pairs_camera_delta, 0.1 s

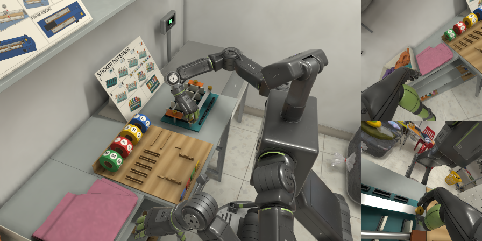R 46 -11 1405, 0 73 69, 75 46 -48, 18, tips 15 32 124, 24 65 125, 6 63 125, -9 40 61, -21 40 55. L -51 310 802, 1 73 68, 95 20 -23, 96, tips 15 12 123, 21 -106 124, 4 -106 125, -13 -107 122, -28 -104 102. Base. Camera 1792, 0 -73 -68

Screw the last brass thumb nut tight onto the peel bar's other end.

R: position x=+0 y=-2 z=-1 rotation rx=-0.3 ry=+14.6 rz=+14.2 grip=-14 thumb thumb_x=+1 thumb_y=+6 thumb_z=-1 index index_x=-1 index_y=-6 index_z=-1 middle middle_x=+0 middle_y=-3 middle_z=-1 ring ring_x=+0 ring_y=+0 ring_z=-2 little little_x=+0 little_y=+0 little_z=-1 | L: position x=+0 y=+0 z=+0 rotation rx=-0.1 ry=-0.1 rz=+0.1 | base forward=+0 left=+0 turn_left=+0.0
